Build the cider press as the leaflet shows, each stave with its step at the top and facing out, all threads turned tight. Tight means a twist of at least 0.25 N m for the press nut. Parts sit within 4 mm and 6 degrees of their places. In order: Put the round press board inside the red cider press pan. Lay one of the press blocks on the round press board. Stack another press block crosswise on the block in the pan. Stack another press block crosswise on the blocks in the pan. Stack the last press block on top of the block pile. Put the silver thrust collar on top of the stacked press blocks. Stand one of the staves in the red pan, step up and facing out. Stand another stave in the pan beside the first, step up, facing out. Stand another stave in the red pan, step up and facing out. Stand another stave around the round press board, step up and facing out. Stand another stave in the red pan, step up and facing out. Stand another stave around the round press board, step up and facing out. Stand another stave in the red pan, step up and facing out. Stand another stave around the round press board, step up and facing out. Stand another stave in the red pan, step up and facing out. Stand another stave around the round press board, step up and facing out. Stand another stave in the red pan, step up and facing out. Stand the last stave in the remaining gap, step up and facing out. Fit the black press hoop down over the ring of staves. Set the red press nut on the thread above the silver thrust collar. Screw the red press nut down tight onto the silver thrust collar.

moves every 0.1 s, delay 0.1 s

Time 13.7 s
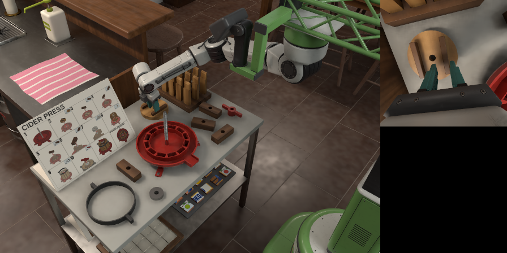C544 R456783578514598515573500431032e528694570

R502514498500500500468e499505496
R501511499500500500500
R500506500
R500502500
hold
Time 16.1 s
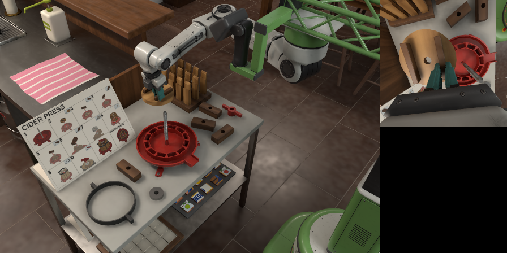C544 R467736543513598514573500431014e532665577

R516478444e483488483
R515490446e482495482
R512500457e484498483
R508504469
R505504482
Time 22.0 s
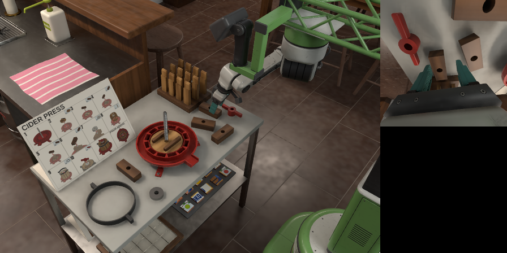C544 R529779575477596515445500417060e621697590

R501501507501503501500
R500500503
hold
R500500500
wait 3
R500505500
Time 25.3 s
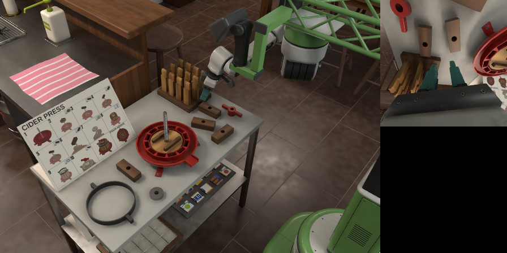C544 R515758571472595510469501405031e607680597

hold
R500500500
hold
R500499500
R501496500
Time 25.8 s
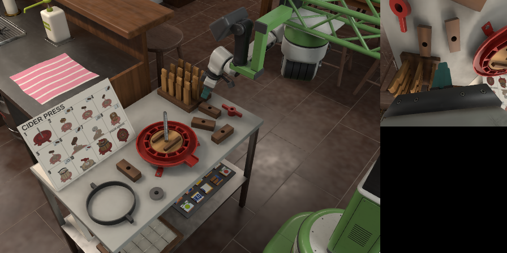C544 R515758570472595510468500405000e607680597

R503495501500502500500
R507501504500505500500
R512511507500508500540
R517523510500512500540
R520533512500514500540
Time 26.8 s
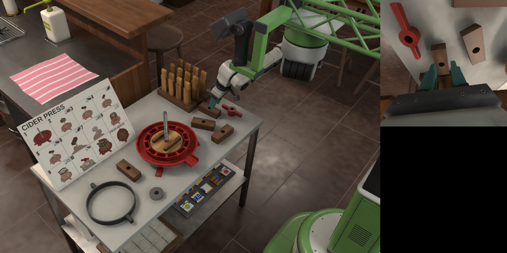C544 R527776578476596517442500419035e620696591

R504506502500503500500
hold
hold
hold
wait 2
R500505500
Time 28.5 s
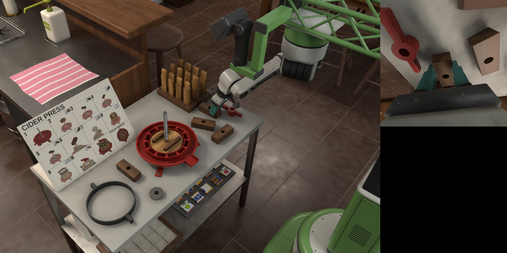C544 R529788579477596518438500421042e621704587

R500500500500500500490
R500500500500500500490
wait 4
R500494500
R499486499500499500500
R493475496500496500500e493481509
R487465493500492500500e487473513
R479456488500487500500e480467516
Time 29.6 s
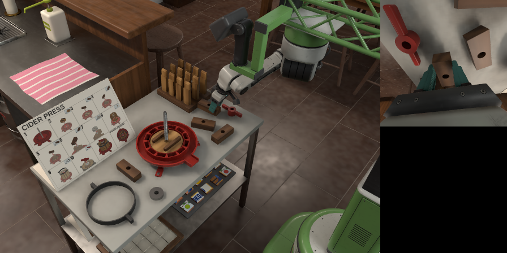C544 R528782578476596517440500420041e620700589

R472451483500482500500e473460518
R468449481500479500500e468455517
R467449480500478500500e465455513
R466450479500478500500e464456509
R466450478500478500500e465453506
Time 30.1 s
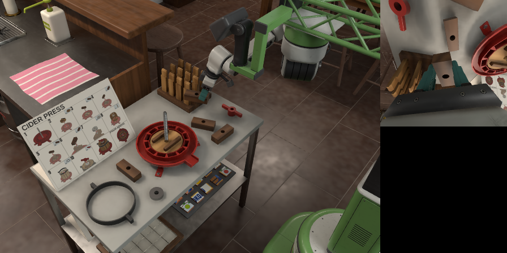C544 R512754569472596508473500404041e606679598

R465452476500476501500e463455501
R465455471500474501500
R465460465500472500500
R466468458500469500500
R468477452499467500500e453484491
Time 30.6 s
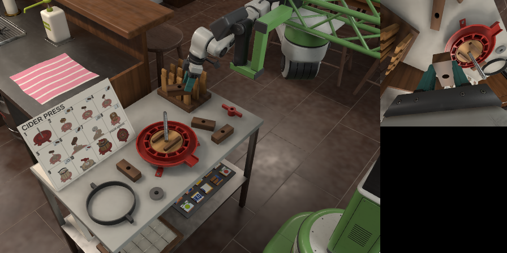C544 R493731553472596494521500402041e585657598

R471485450499467500500e452491489
R476493453500470501500e455499488
R482498460500475501500e463502489
R488499471500482500500
R491500480500488500500
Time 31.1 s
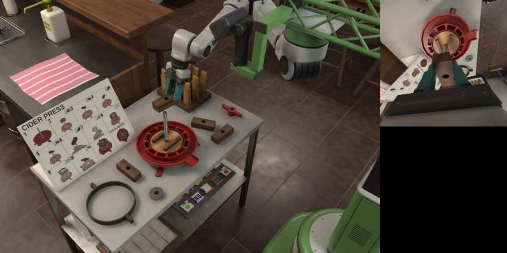C544 R480726529479596480568500427041e562653592

R495500489500493500500
R498500495500497501500
R499499498
hold
hold
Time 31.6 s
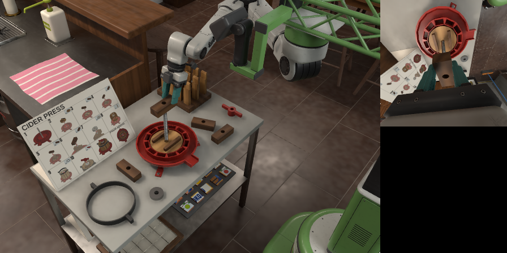C544 R478726524480596479574501433041e556654590

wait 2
R501504500500499499500
R501509499
R500513499
R500515500
R500517500
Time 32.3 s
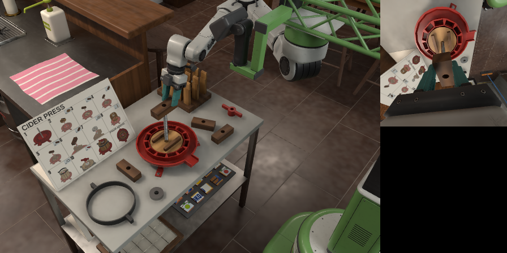C544 R478729524481596478575500434041e555656590

R501520500e497512500
R500529500e496517500
R500538500e497525501
R500545500e496532500
R500546500
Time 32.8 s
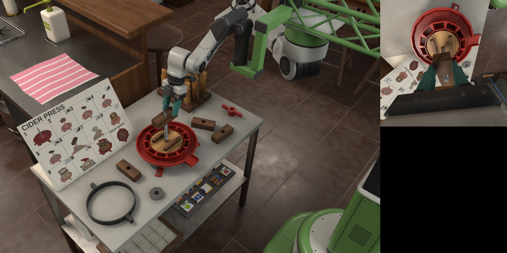C544 R478744524481596478575500434041e553665590

R500546499
R501544500e498529497
R501536500
R500525500
R500515500
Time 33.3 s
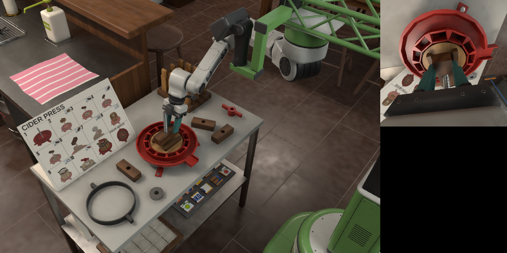C544 R478767524481596478575500434042e551681589

R501508500
R500502500
R500500500500500500500
hold
hold
R500501500500500500511
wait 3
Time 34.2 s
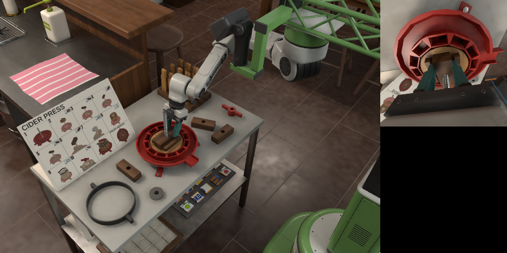C544 R478771524481596478575500434041e551685588

hold
R500499500
R501496501
R503490503
R510487507
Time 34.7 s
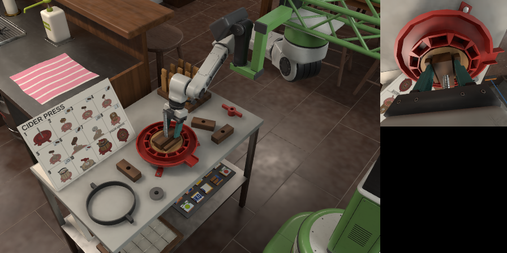C544 R479771524481596478575500434053e552685588

R519486511499500501500
R533491514498501501500e536491515
R547500517497502502500e552497517
R556508518497502503508
R559513518497502503500
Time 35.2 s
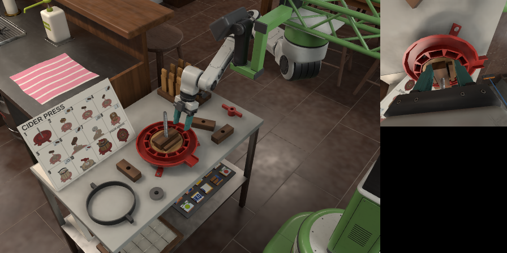C544 R492767531479595476574500433053e567681595

R560515517497502503500
R560517517496502503500
R558517517497502503500
R554515516497501502500
R545512513498501502500
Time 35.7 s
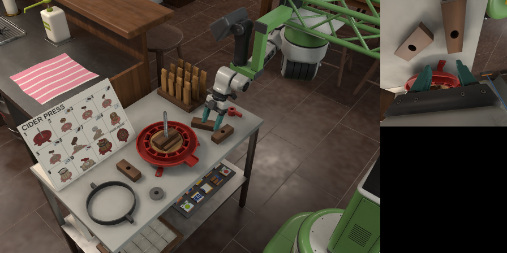C544 R524775540472592472571500430061e608686596

R533509510498501502500
R521506506
R512503504
hold
R501500501
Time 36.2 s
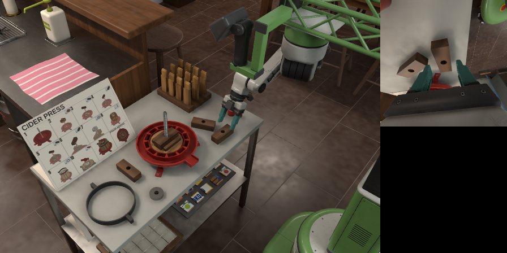C544 R540779545469590470571500429061e626683592

R500500500
hold
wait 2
R500507500
R499515501
R499522501
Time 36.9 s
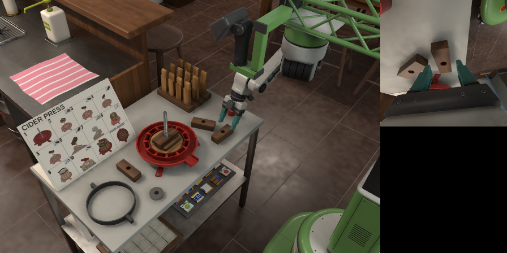C544 R540780545469590470571500429061e626683592

R500524501500501500460
R500518500500501500460
R500510500500500500460
hold
R500501500500500500460e504505497
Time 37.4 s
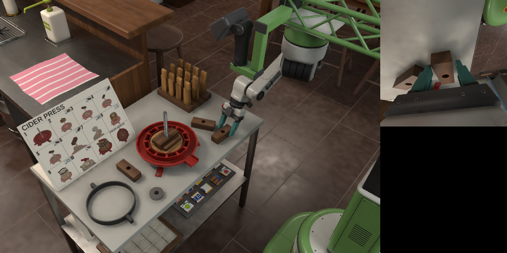C544 R540790546469590470570500429054e625692590

R500499500500500500460e506506496
R500500500500500500490e506506496
R500500500500500500490e505504497
R500500500500500500490e502501499
hold
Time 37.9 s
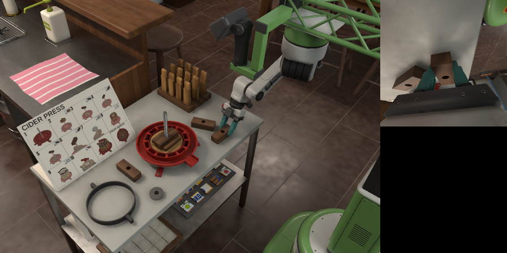C544 R540790546469590470570500429042e627694588

hold
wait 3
R500493500
R498486499500499500500
R493474497500495500500
R486464494500491500500
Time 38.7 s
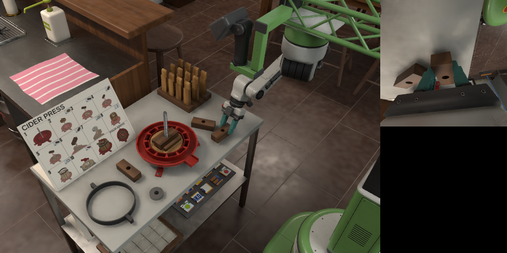C544 R540789546469590470570500429042e627692589

R477456492500485500500
R470451489499480500500
R466449488499477500500
R464449487500476500500
R463449487500476500500e437437492
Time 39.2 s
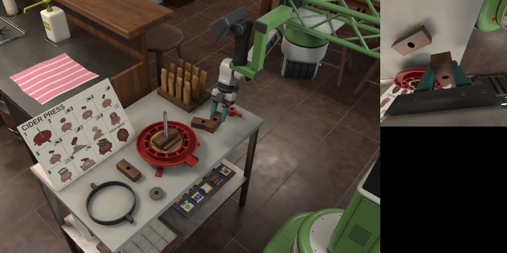C544 R529767542478590463586500449042e601664598

R463450487500476500500e450458488
R462452486500475500500e460478490
R459455485499473500500e460495492
R455462484499469499500e450507491
R451469483499466499500e440513486
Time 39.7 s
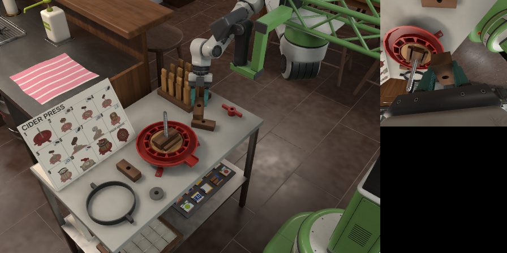C544 R508741535496591458600501492042e574644593

R448479482500465500500e433518479
R447487483500465500500e432520472
R452494486500468500500e437519468
R460498489500474500500e449517469
R471501492500481501500e464513475
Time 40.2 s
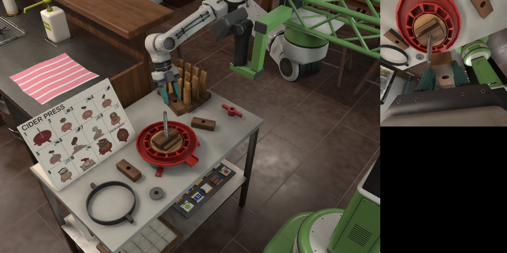C544 R479728525525590464582500557042e539653581

R480501495500487501500e476507481
R489500498501492500500
R494500499501496500500
hold
hold
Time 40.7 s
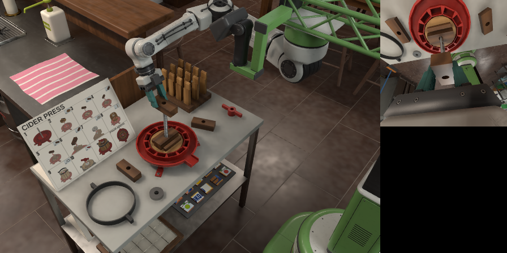C544 R469729522532590471567500574042e527657572

hold
hold
R500499500
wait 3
R501504500499500500500
R502509500
R502514500
R501515500
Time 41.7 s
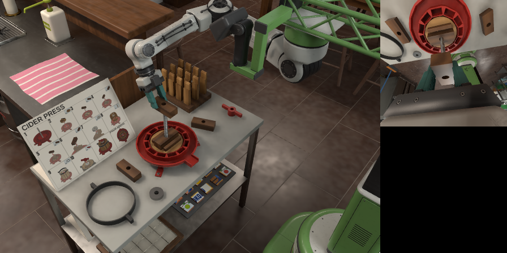C544 R470731522532590471567500574042e527658572

R500518500e497510499
R500522500e498511499
R500532500e496518498
R500542500e496524497
R500547500
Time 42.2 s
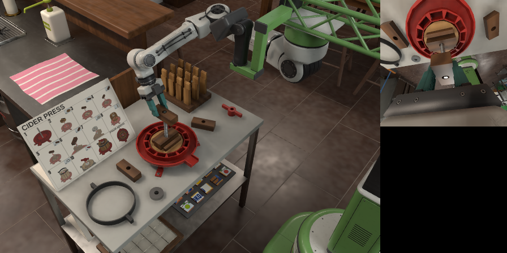C544 R470743522532590470567500574042e526665572

R500545500e496528495
R501538500e495521494
R501528500
R500516500
R500507500
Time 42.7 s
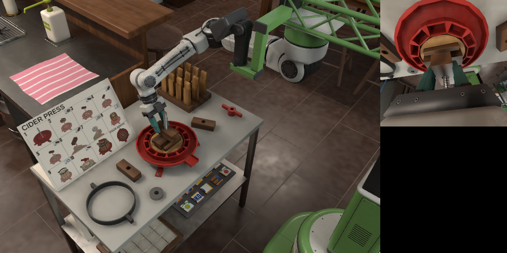C544 R470764522533590470567500574042e524678569

R500502500
hold
hold
R501501499500500500510
hold
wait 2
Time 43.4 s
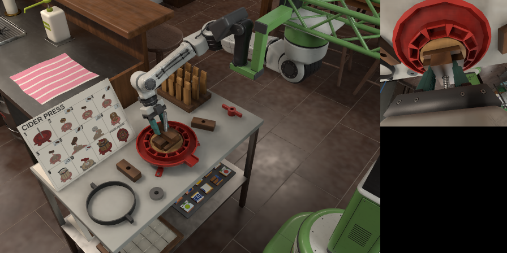C544 R470766522532590471567500574045e524679569

R500499500
hold
R499496502
R497490503
R495483508500499500500
